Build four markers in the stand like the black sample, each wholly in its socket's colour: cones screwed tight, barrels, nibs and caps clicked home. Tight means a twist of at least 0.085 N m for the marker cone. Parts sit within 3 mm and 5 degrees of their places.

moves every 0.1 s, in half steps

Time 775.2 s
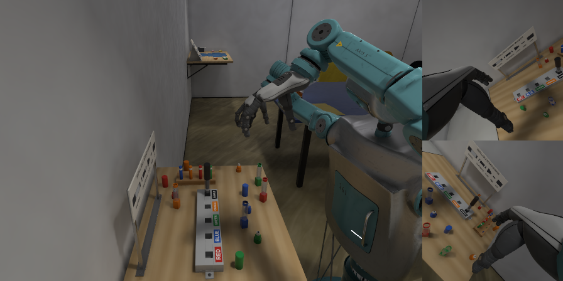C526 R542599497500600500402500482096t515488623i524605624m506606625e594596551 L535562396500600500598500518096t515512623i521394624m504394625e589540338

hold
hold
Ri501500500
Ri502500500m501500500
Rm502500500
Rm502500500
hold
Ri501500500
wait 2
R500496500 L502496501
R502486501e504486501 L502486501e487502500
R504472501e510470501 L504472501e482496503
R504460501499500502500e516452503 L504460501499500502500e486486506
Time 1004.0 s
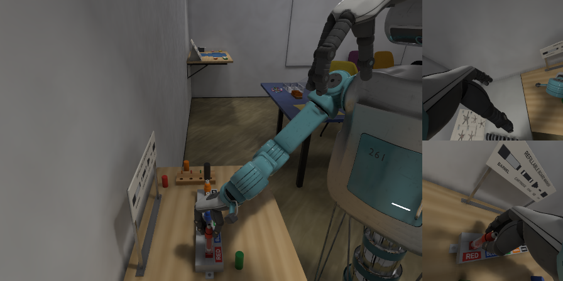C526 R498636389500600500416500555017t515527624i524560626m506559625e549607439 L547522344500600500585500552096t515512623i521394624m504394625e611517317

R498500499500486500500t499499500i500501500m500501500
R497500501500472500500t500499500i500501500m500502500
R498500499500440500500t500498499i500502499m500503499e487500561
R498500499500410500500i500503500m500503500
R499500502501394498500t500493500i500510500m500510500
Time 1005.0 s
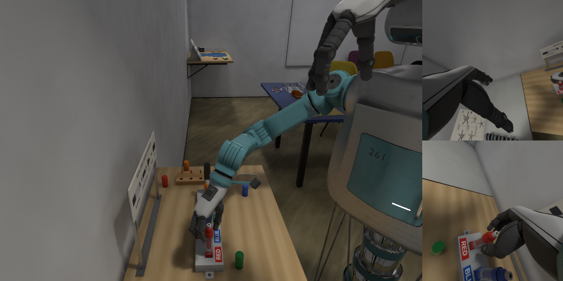C526 R498637388500600501434501425034t515522624i524571625m506571625e542600472 L547521344500600500585500552096t515512623i521394624m504394625e611517317

R498498499498392499500
R498498499499394497500
R498498499499394497500
R501500498498390499500
R503500499498388499500
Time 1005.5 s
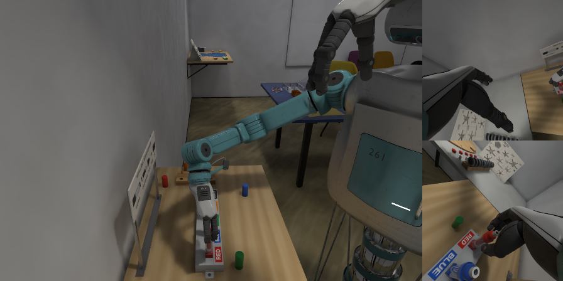C526 R498637388500600501525501403034t515522624i524571625m506571625e535592463 L547521344500600500585500552096t515512623i521394624m504394625e611517317

R503498499500394500500
R500496500500430500500
R500498500500472500500
hold
hold
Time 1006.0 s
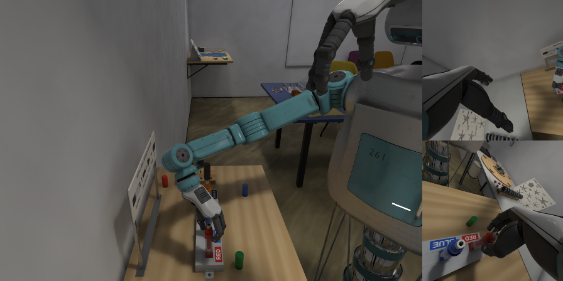C526 R498636388501600500570499428034t515522624i524571625m506571625e532585448 L547521344500600500585500552096t515512623i521394624m504394625e611517317

hold
hold
hold
R497502501
hold
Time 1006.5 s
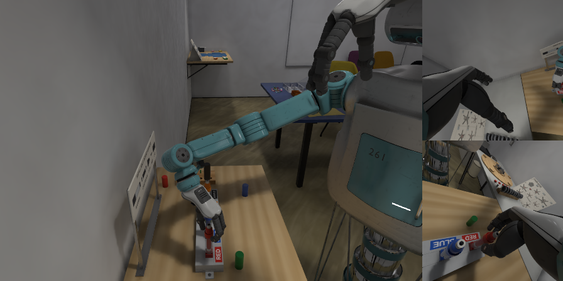C526 R498636388500600500569500428034t515522624i524571625m506571625e532585447 L547521344500600500585500552096t515512623i521394624m504394625e611517317

hold
hold
R501500498499502502500t500505500i500496500m500495500
R501500496499504502500
R501500496500506500500
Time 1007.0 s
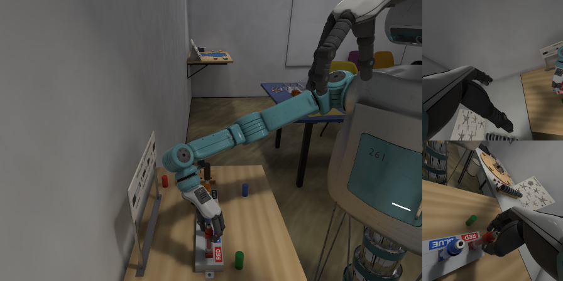C526 R498636388500600500568500427026t515526624i524568625m506567625e532585448 L547521344500600500585500552096t515512623i521394624m504394625e611517317

Rt500504500i499496500m501495500
R502500501500506500500t500501500m501495500
R502502501500506500500t500499500i500496500m500495500
R500502500500506500500i500496500m500495500
R500500500500506500500m499500500
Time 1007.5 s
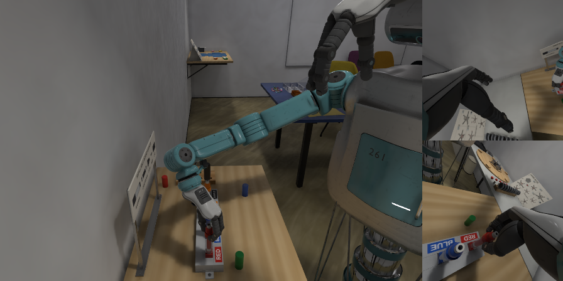C526 R498636388500600500564500423021t515526624i524563625m507561626e533586450 L547521344500600500585500552096t515512623i521394624m504394625e611517317

R499500502500506500500i500496500m500501500
R499500502500512500500i500496500
R498500499500548500500t501503500i500499500m500498500
R498502499500586500500t501508498i499498499m500495498
R499500502500604500500t501511498m500494498
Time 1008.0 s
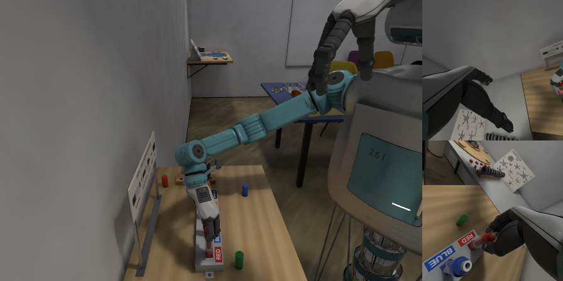C526 R498637388499600501525501403019t515527624i524561625m506560625e535591460 L547522344500600500585500552096t515512623i521394624m504394625e611517317

R499500502498606499500t501511498i499496499
R500500500498606499500t501511497i499495498m500495498e528528557
R500500500498606499500t501513497i499494498m499493498e531536528
R500500500498608499500m499493497
R500500500500610500500
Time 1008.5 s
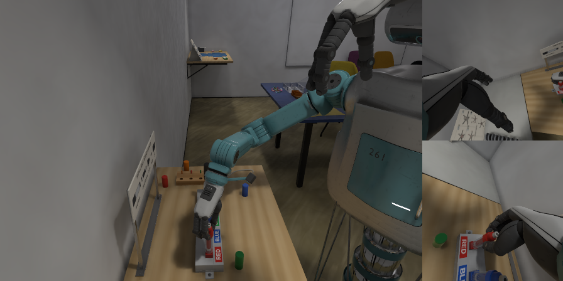C526 R498637388500600500435500424017t514529624i524561625m506560625e542599472 L547521344500600500585500552096t515512623i521394624m504394625e611517317

R500500500500612500500
R499500502500612500500
R499500502500612500500
R499500502502612501500
R499498502502612501500
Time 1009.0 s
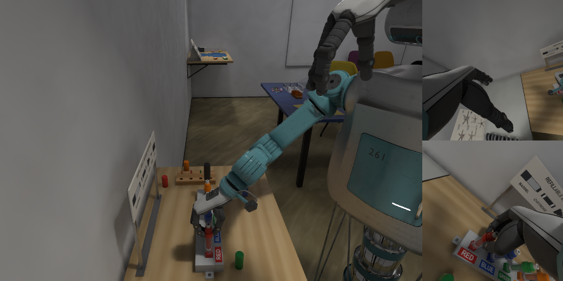C526 R497637389500600499401500515017t514528624i524561625m506560625e547608454 L547521344500600500585500552096t515512623i521394624m504394625e611517317

R502498501503610499500
R502498501503576499500
R503498499503532499500
Rt502511497m500495498
R502498501t501508498i499496499m500496498
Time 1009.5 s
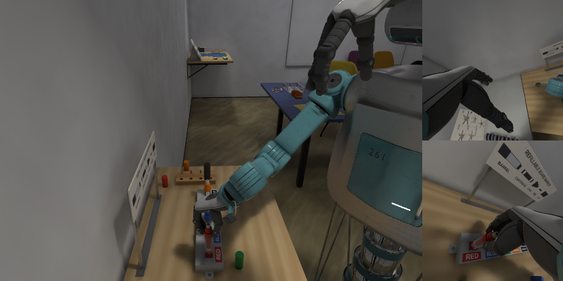C526 R498637389500600500417501556017t515528624i524561625m506560625e550608439 L547521344500600500585500552096t515512623i521394624m504394625e611517317

Rt501507498i499497499m500497499
R500500500500498500500t500503499i500499499m500498499
R500500500500496500500t499500500i500500499m500500499e493498508
R500498500500488500500t500499500i500501500m500501500
R499498497500476500500t500498500i500502500m500502500
